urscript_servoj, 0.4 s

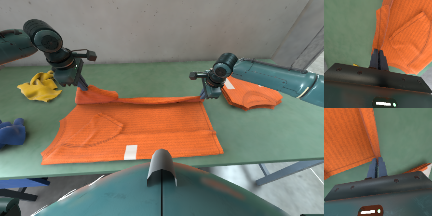R joints 80 44 -87 95 69 -72 -40, 555 -195 871, 33 5 -94, 94 7 33, 5. L joints 98 60 -94 101 83 -83 -43, 511 312 962, 24 5 -97, -97 -8 -25, 3. Torso joints 355. Base. Head 0 48. Camera 108 0 1281, 67 0 -74, 0 -100 0
servoj([1.3962, 0.7598, -1.5267, 1.6579, 1.2013, -1.2601, -0.7015]) # right
rq_move(243) # right
servoj([1.7035, 1.0389, -1.6393, 1.7695, 1.4430, -1.4518, -0.7467]) # left
rq_move(248) # left
set_torso([0.355])
set_base([0.000, 0.000, 0.0000])
set_head([-0.0010, 0.8377])

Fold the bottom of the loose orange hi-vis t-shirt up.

servoj([1.3960, 0.7564, -1.5272, 1.6539, 1.2011, -1.2601, -0.7022]) # right
rq_move(239) # right
servoj([1.7015, 1.0380, -1.6399, 1.7646, 1.4432, -1.4496, -0.7502]) # left
rq_move(244) # left
set_base([-0.028, -0.034, 0.0575])
